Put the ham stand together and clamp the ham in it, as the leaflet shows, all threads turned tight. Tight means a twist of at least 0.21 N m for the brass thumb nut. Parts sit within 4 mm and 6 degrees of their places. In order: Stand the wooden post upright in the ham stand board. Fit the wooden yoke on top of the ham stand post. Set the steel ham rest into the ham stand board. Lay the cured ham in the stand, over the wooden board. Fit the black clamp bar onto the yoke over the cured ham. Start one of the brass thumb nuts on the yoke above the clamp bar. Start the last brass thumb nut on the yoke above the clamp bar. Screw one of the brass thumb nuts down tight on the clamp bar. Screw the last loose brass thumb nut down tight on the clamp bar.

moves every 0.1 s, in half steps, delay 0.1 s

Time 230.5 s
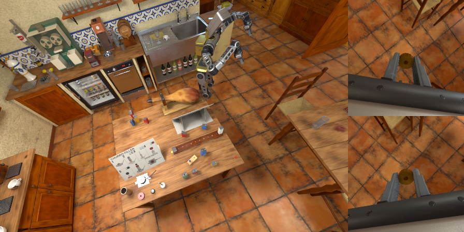C556 R638755567549586490480500402029e563744535 L680756684544587477454499411027e634737765

B443496583
B444496581
B446496578
L499498498 B449496574
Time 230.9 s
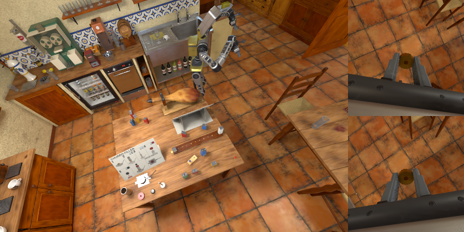C556 R635755596550586502504500400029e570744546 L648756719548587488477499403027e584737786

B452497570
B455498565
B459498560
R499500498 B464498553
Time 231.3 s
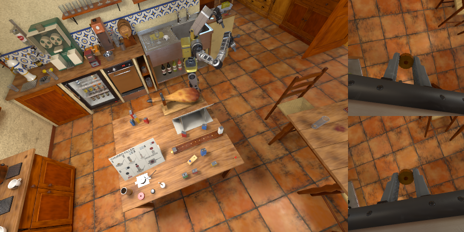C556 R627755618549586512524500403029e574744555 L615756741550587498497500400027e541737794

B468498546
L503500497 B473499539
B478500532
R500500500500502500500 B484500524
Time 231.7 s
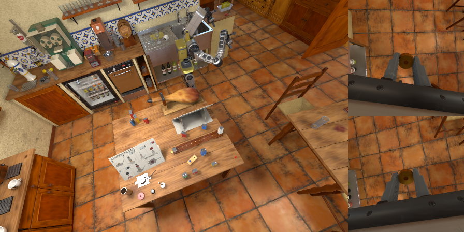C556 R620755631547586519537500407029e575744562 L591755751550587505510500401027e514737794

B489500516
R501500497 L504500499 B494500508
B496500501
L502500499500502500500 B492500495
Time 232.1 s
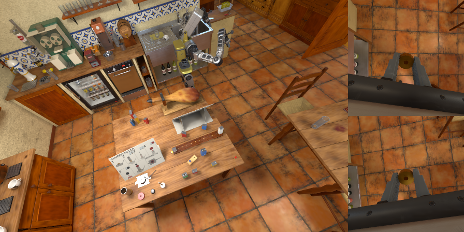C556 R617755634546586520540500408029e575744563 L584755754549587507514500401027e507737794

B485500490
R497498497 B476500486
B468500482
B461501478
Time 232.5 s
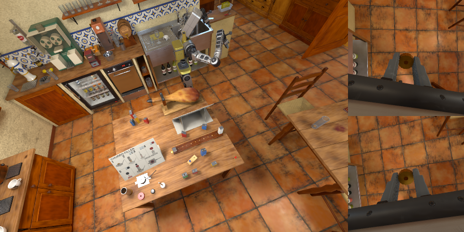C556 R609756628547586519537500407029e562744557 L580756749550587505510500401027e503737791

B455501474
L499500498 B449502471
B444502468
B440502465
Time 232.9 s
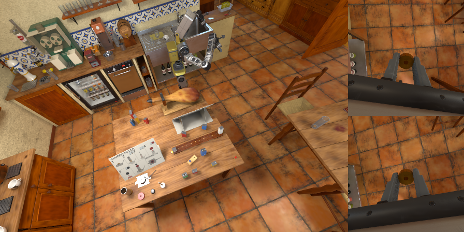C556 R590756617548586516531500405029e541744550 L569756739550587501503500400027e496737787

B436502462
B432502460
R497500499 B429503459
B428503458
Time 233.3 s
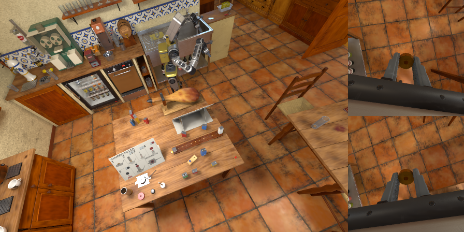C556 R553756599550586510518500402029e490745538 L548756723550587495491500400027e480737778

B427503457
B427503457
R500498500 B428503458
B429503459
